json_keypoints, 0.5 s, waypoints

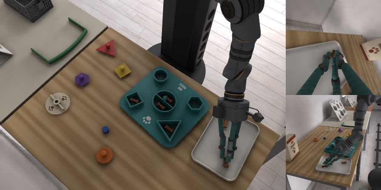R 510 560 28, 63 44 -64, 53 37 77, 19. Camera 894 525 996, -35 -31 -88, -63 78 -2
{"arm": {"points": [434.5, 507.5, 105.2, 499.6, 552.6, 12.9, 520.4, 566.9, 43.0]}}

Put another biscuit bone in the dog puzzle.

{"arm": {"points": [433.1, 497.6, 130.2, 502.8, 546.9, 45.2, 513.5, 554.2, 60.6]}}
